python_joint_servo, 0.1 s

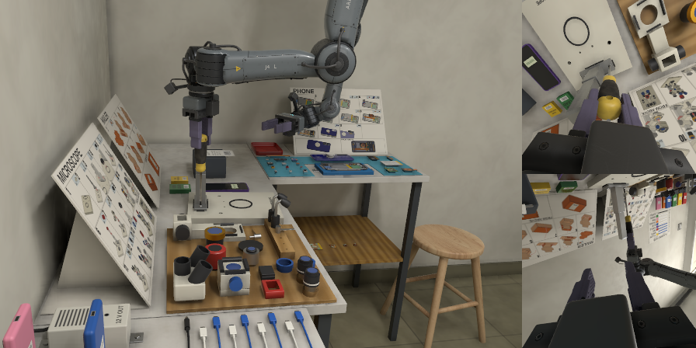R joints 21 35 -110 60 57 40 -120, 313 -113 190, 42 91 -6, -91 42 0, 46. L joints 1 -5 23 93 -71 -93 -144, 390 274 215, 2 -4 -100, 19 98 -3, 32. Torso joints 699. Base. Camera -113 1353 515, 28 -91 -31, -95 -31 5
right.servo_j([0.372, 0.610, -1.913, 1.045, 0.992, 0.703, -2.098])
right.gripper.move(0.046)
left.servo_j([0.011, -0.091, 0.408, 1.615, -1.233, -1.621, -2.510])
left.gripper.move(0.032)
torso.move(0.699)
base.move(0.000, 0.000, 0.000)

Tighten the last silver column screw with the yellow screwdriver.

right.servo_j([0.374, 0.612, -1.914, 1.048, 0.992, 0.702, -2.099])
left.servo_j([0.026, -0.133, 0.455, 1.632, -1.258, -1.666, -2.595])
left.gripper.move(0.022)
